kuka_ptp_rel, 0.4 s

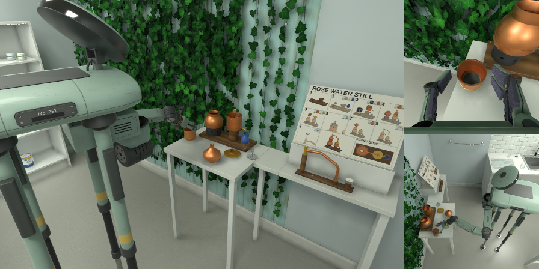R joints -102 89 93 120 136 56 -62, 705 377 91, 68 38 -63, 50 -87 0, 83. Torso joints 593. Base. Camera -50 -824 724, 52 73 -44, 81 -59 -2

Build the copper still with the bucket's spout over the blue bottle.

PTP_REL {A1 0.27, A2 -0.70, A3 0.67, A4 -0.88, A5 0.79, A6 -0.60, A7 0.22}
